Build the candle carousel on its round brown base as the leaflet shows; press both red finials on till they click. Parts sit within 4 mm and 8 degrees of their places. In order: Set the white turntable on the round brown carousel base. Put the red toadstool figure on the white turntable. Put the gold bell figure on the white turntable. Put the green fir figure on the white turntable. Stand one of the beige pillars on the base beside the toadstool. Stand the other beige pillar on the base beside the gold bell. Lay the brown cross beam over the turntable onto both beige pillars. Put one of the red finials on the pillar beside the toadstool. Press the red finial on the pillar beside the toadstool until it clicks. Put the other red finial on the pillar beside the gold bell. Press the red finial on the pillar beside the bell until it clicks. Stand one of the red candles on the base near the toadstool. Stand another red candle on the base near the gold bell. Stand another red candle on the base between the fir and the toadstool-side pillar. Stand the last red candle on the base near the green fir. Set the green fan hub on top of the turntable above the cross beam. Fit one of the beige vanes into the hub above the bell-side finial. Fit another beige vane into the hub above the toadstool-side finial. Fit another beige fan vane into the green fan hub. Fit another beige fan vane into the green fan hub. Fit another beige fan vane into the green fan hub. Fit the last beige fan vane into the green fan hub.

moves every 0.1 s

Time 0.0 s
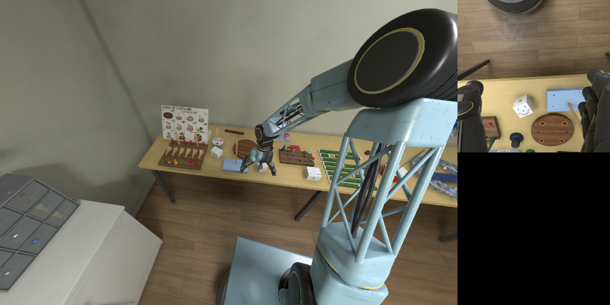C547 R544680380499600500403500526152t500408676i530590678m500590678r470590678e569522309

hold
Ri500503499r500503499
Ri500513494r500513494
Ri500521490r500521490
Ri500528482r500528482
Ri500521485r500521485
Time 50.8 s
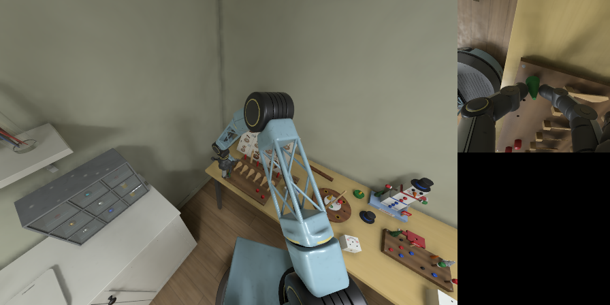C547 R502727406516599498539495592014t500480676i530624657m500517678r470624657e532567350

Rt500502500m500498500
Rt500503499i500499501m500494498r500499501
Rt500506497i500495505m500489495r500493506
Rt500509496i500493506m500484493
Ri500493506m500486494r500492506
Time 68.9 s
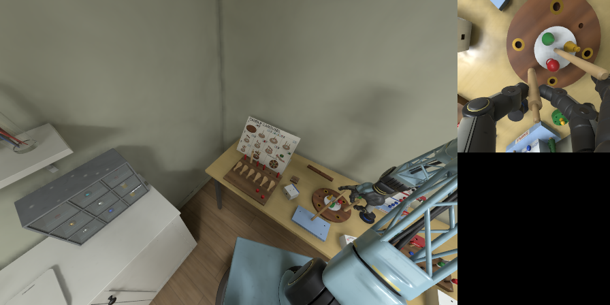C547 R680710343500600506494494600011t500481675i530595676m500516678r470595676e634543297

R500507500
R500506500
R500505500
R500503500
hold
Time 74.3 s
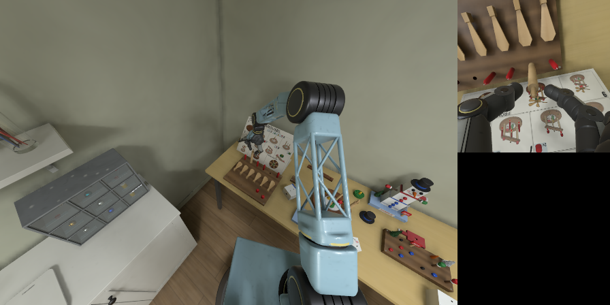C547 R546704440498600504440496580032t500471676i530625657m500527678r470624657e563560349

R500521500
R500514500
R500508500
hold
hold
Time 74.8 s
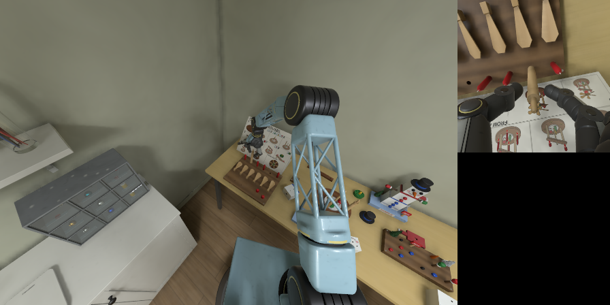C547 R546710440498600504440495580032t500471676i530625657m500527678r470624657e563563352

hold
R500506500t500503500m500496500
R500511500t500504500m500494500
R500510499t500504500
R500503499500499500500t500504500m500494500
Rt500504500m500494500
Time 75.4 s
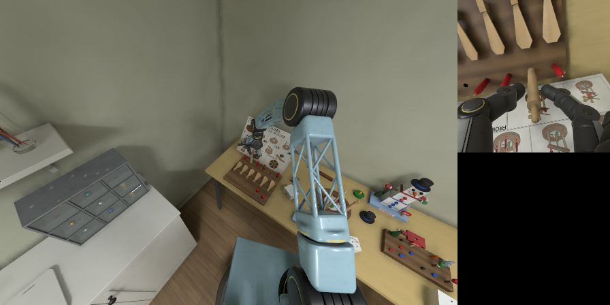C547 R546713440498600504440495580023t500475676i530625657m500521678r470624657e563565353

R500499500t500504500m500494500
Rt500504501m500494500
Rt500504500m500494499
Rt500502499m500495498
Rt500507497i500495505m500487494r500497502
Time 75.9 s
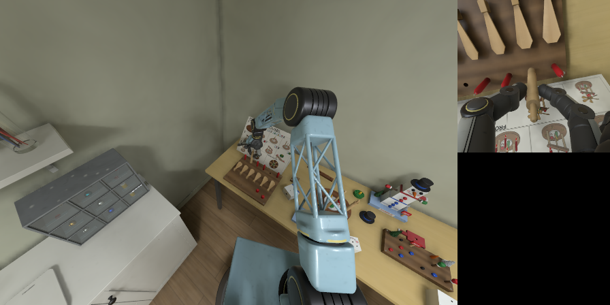C547 R546713440498600504440495580014t500478676i530625657m500516679r470624657e563565353

Rt500512495i500493506m500480491r500493506
R500498500t500514494i500493506m500479490r500492507
R500488500t500514495i500490508m500479491r500492506
R500480500t500514495i500493505r500492506
R500483500i500495503r500492506
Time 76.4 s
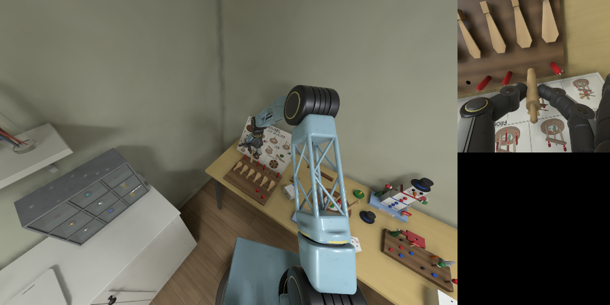C547 R546709440498600504440495580012t500479675i530611668m500514678r470614666e563563351

Ri500497502r500492505
Rm500479490r500492505
Rr500496502
R500498499r500495503
R501493499r500495503
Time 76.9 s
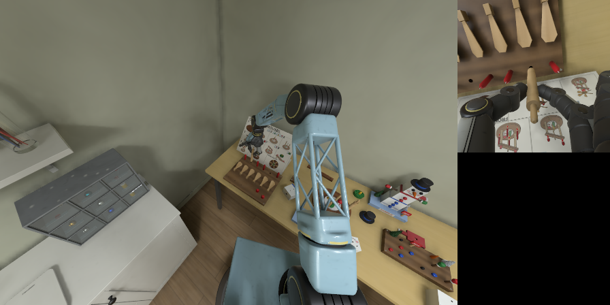C547 R546707440498600504440495580011t500479675i530605672m500514678r470605672e563562351

R502485498
R507473494500501500500
R515466489
R528467482500502500500
R538475474499503500500
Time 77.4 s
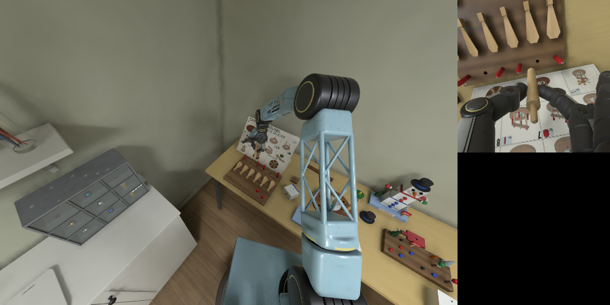C547 R552694435498600505441495580011t500479675i530605672m500514678r470601674e567551343

R547485468499504500500
R551492465500505500500
R553498464500505500500
R553501463499505500500
R553503464499505500500
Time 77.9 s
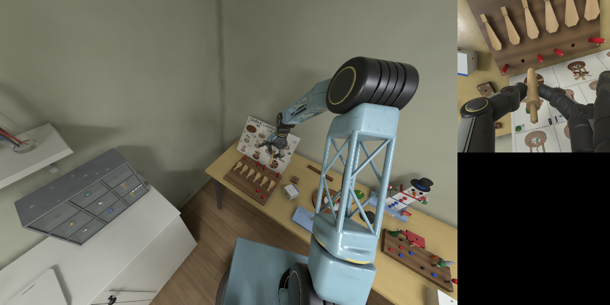C547 R578690417498600505448495585011t500479675i530605672m500514678r470601674e579540331

R553504464500505500500
R553505464500506500500
R553506464499506500500
R553507464499505500500
R553508464499505500500
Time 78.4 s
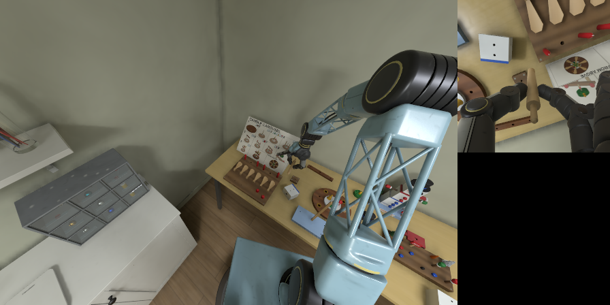C547 R604692400498600505456495590011t500479675i530605672m500514678r470601674e593536321

R553508464500506500500
R553508464500506500500
R553509465500505499500
R552511464499505499500
R551512466500504500500
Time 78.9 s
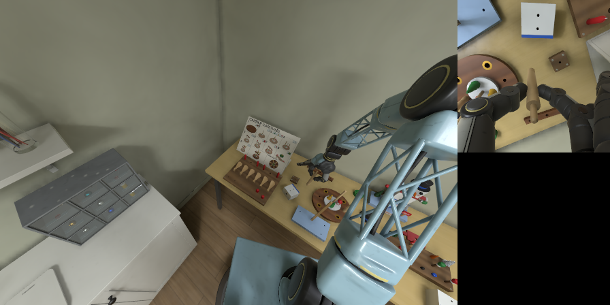C547 R634698380499600505466495594011t500479675i530605672m500514678r470601674e607536313

R549514468500503500500
R539516474
R527517482
R514514492
R505512497
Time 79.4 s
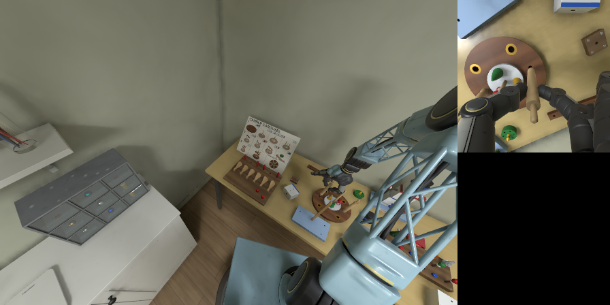C547 R652706368499600505468495595011t500479675i530605672m500514678r470601674e620541309

R500507500
hold
hold
hold
R499502500
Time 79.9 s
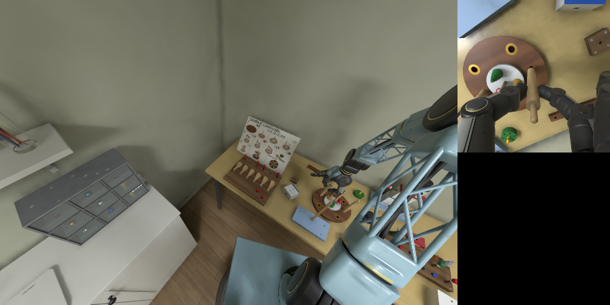C547 R652708368499600505468495595011t500479675i530605672m500514678r470601674e621542310

R499504500
R499506500
R500506500
R500507500
R500507500
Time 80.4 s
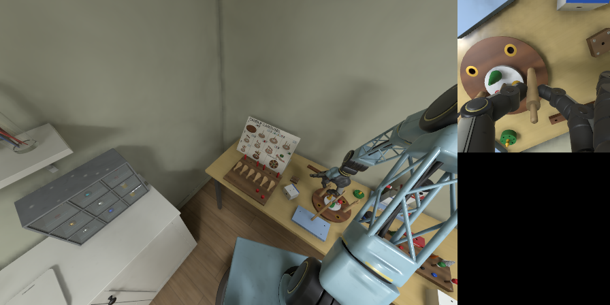C547 R652711368499600505468495595011t500479675i530606672m500514678r470601674e622543311

R500506500
R500505500
R500503500
hold
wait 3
Rt500510497i500504497m500484494r500501499
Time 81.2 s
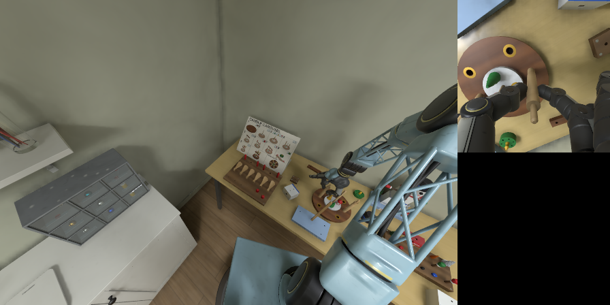C547 R652713368499600505468495595011t500479675i530606672m500514678r470601674e622545313

Rt500494504i500505496m500506504r500507495
Rt500461509i500513490m500531507r500513491
Rt500443505i500514490m500565503r500516489
Rt500439499i500521484m500566498r500518487
Rt500455493m500547494r500514490
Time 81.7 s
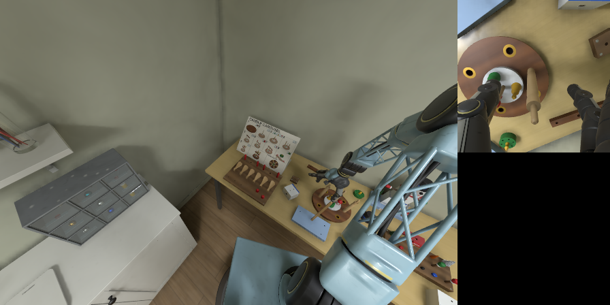C547 R652713368499600505468495595126t500426682i530620662m500575683r470619661e622545313

Rt500476493i500508493m500524493
Rt500487495i500503497
Rt500492496m500505498
R500496500t500499498m500498499
R500489499t500505499m500493500
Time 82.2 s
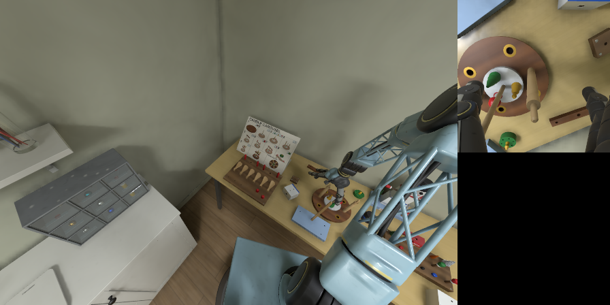C547 R652712368499600505468495595152t500409676i530622660m500588678r470625657e622544312

R500479499t500509500m500490500
R500467498t500511500m500489500
R500459498t500510500m500489500
R501455498500499500500t500508500m500489500e481475480
R502459503499496500500t500507500m500489500e484481484
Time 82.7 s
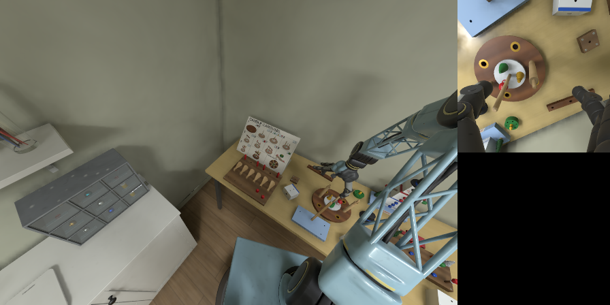C547 R652693367500600506467494594125t500423676i530622660m500571678r470625657e615534304

R505467511499491500500t500506499m500489500e493490489
R509481521499484500500t500506499m500489500
R512494530499476500500t500507499m500489500
R513505535499469500500t500508500m500488500
R513512536499465500500t500509500m500489500
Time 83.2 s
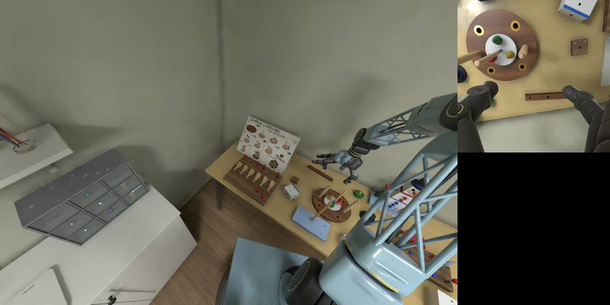C547 R657687381498600503432496573099t500432676i530622660m500555678r470625657e619536304

R512516535500464500500t500509500m500495500
R512518534500464499500t500509500m500496500
R512520533500464499500t500509500
R512521532500464499500t500510500
R513523530501465499500t500499500i500503497m500497500
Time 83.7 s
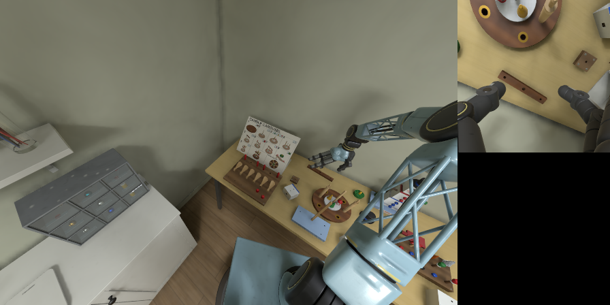C547 R663697398497600500401497515082t500445676i530622660m500550678r470625657e633554313

R513525528501465499500t500503500i500501499m500489499r500497502
R512527527500464499500i500503497m500499500r500499500
R512528526500464499500t500505500r500501499
R512531524501464499500t500505500
R512534522501465499500t500505500i500503497m500494500r500499501
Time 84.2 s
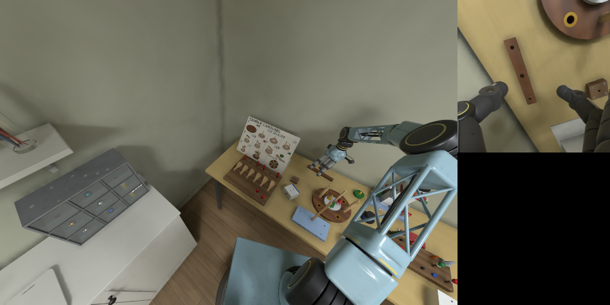C547 R670713412498600499413497450076t500448676i530621661m500547678r470625656e644575321

R511536520501470499500t500502500i500505496m500501500r500500501
R509538518501479499500
R507532512501489499500
R503523506501496499500i500501498
R500512501
